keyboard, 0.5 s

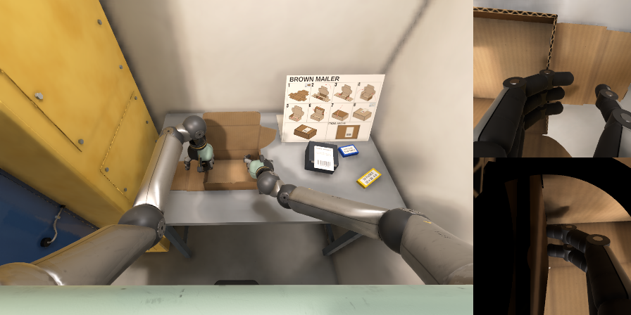R 88 749 520, -7 61 79, -100 1 -9, 4, tips 0 -22 146, 23 0 140, 0 -1 134, -23 33 147. L -133 730 478, 1 100 1, -100 1 -3, 43, tips 0 69 145, 23 14 130, 0 8 133, -23 9 131. Base. Head 0 54. Camera 1645, 0 81 58, 100 0 0

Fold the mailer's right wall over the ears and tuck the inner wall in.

R> d1 f5 x4 L> x1 index 0 -11 5 ring 0 0 2
